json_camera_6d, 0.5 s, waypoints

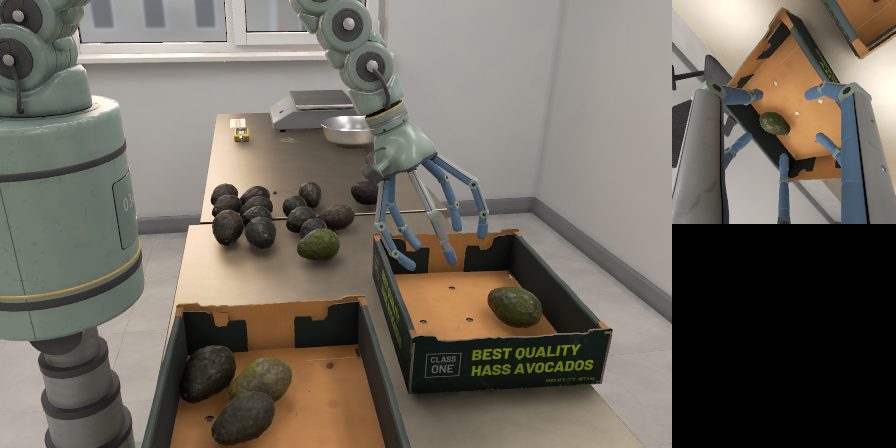R 162 30 875, 43 86 27, -3 -29 96, 105, tips 0 -59 191, 56 -18 192, 35 48 192, -34 47 191, -56 -18 192. Camera 534, 0 -92 -39
{"arm": {"position": [0.162, 0.030, 0.875], "rotation": [-0.905, 0.414, 0.100, -0.027, -0.290, 0.957], "gripper": 0.105, "thumb": [0.000, -0.059, 0.191], "index": [0.056, -0.018, 0.192], "middle": [0.035, 0.048, 0.192], "ring": [-0.034, 0.047, 0.191], "little": [-0.056, -0.018, 0.192]}}

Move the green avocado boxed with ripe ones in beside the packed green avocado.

{"arm": {"position": [-0.026, 0.056, 0.793], "rotation": [-0.959, 0.276, -0.063, -0.104, -0.136, 0.985], "gripper": 0.105, "thumb": [0.000, -0.059, 0.191], "index": [0.056, -0.018, 0.192], "middle": [0.034, 0.048, 0.192], "ring": [-0.034, 0.047, 0.191], "little": [-0.056, -0.018, 0.192]}}
